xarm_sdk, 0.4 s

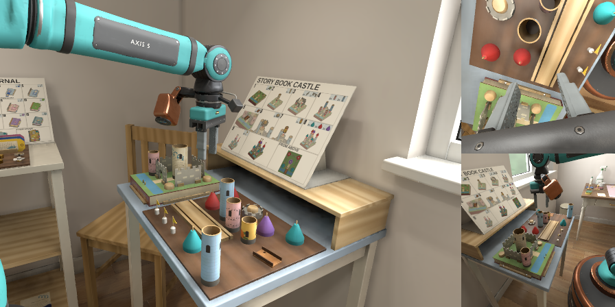R 504 208 184, 0 1 -100, -65 -76 0, 50. Camera 335 -547 415, 28 91 -29, 96 -28 4
arm.set_servo_cartesian([504.1, 207.5, 183.7, -179.8, 0.4, -40.3])
arm.set_gripper_position(383)

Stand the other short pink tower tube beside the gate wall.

arm.set_servo_cartesian([549.5, 114.9, 154.2, -179.8, -0.1, -42.7])
